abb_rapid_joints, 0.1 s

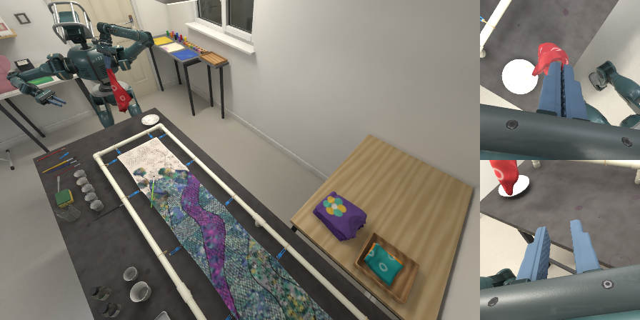R joints 126 111 -125 136 -60 41 -43, 362 -246 1018, 53 75 -40, 82 -58 1, 24. L joints 134 43 -92 94 122 -89 8, 437 135 1236, 27 -32 -91, -76 -65 0, 2. Torso joints 353. Base. Camera 1929 327 1830, -57 31 -76, 44 90 3
T_ROB_R: MoveAbsJ [125.8,110.8,-125.2,135.8,-60.5,40.5,-43.0], vmax, fine, tool0;
T_ROB_R: g_MoveTo 24.0;
T_ROB_L: MoveAbsJ [133.6,42.6,-92.4,94.1,122.3,-88.7,8.0], vmax, fine, tool0;
T_ROB_L: g_MoveTo 1.8;
Set_torso [353.1];
Set_base [0.0,0.0,0.0];

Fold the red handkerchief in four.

T_ROB_L: g_MoveTo 2.6;
